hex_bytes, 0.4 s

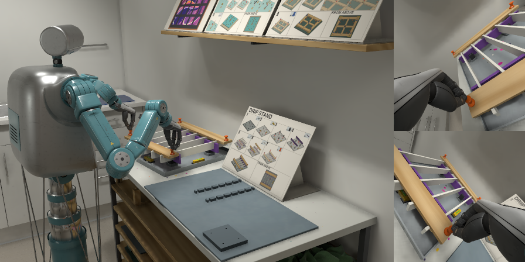R -117 561 1670, 0 100 0, 62 0 78, 0, tips 14 44 123, 22 50 125, 5 49 124. L -356 561 1990, 1 100 0, -68 1 -73, 0, tips 13 -45 122, 21 -49 125, 4 -49 125. Base. Camera 687, -1 28 96, 100 2 0

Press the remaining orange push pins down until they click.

7FE800807800800800FFF8008008008008008008008008008077FF83E800800800FFF800800800800800800800800800800800800
